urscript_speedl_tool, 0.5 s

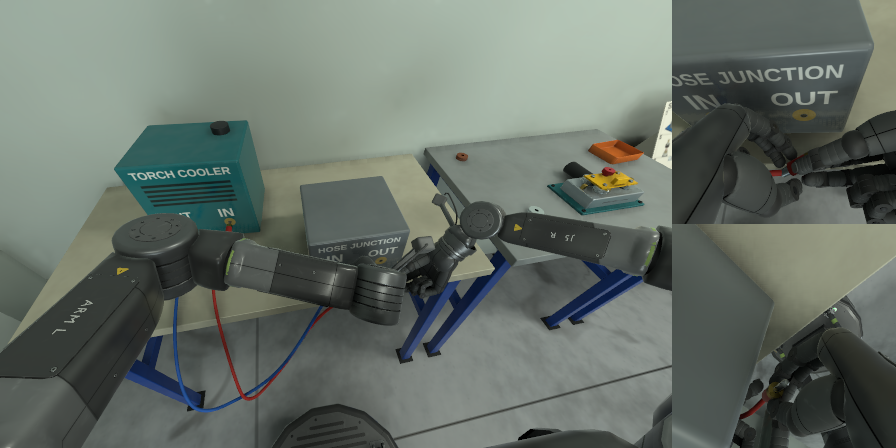R 124 505 297, -90 31 -30, 30 95 6, 5, tips 15 35 124, 24 58 126, 6 52 123, -10 43 56, -22 42 51. L 99 510 291, 43 89 10, 52 -16 -84, 18, tips 15 -30 124, 24 -63 126, 7 -64 125, -10 -40 66, -22 -39 60. Base. Head -9 46. Camera 561, 0 73 68, 100 0 0

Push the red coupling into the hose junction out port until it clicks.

speedl(in_tool([0.000, 0.000, 0.000, 0.00, 0.00, 0.00]), a=5) # right
rq_move(255) # right
set_thumb([0.000, 0.000, 0.000]) # right
set_index([0.000, 0.000, 0.000]) # right
set_middle([0.000, 0.000, 0.000]) # right
set_ring([0.000, 0.000, 0.000]) # right
set_little([0.000, 0.000, 0.000]) # right
speedl(in_tool([0.000, 0.000, 0.000, 0.00, 0.00, 0.00]), a=5) # left
rq_move(242) # left
set_thumb([0.000, -0.011, -0.001]) # left
set_index([0.000, 0.011, 0.001]) # left
set_middle([0.000, 0.017, 0.000]) # left
set_ring([0.000, 0.000, 0.000]) # left
set_little([0.000, 0.000, 0.000]) # left
set_base([0.000, 0.000, 0.000])
set_head([0.00, 0.00])
